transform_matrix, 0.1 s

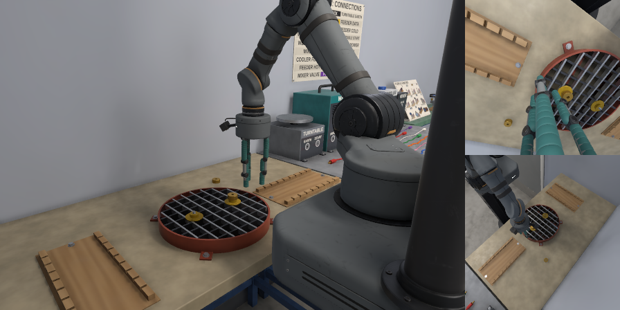R 501 -144 86, 0 0 -100, -93 36 0, 44. Base. Camera -122 486 440, 72 -63 -30, -66 -75 -1
matrix: -0.363 -0.932 0.001 0.501 -0.932 0.363 0.001 -0.144 -0.002 0.000 -1.000 0.086; gripper: 0.044
base: 0.000 0.000 0.000

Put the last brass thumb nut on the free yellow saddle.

matrix: -0.361 -0.933 0.000 0.502 -0.933 0.361 0.004 -0.144 -0.004 0.001 -1.000 0.086
base: 0.000 -0.054 0.000
